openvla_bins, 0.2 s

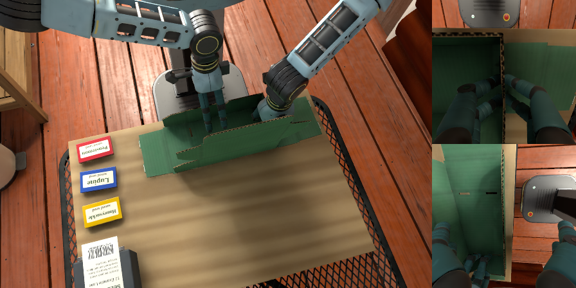R -19 -111 838, 3 47 88, -25 -85 46, 112, tips 19 -87 118, 19 87 118, -19 87 118, -19 -86 119. L 144 -51 889, -1 36 93, 97 -23 10, 0, tips 18 6 130, 19 -8 129, -19 -7 128, -19 7 128. Base. Camera 1560, 0 -40 -92

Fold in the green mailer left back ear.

112 135 120 135 135 123 255 128 128 128 128 128 128 128 128 128 128 128 128 128 128 128 128 128 128 0 129 125 127 128 128 128 128 128 128 128 128 128 128 128 128
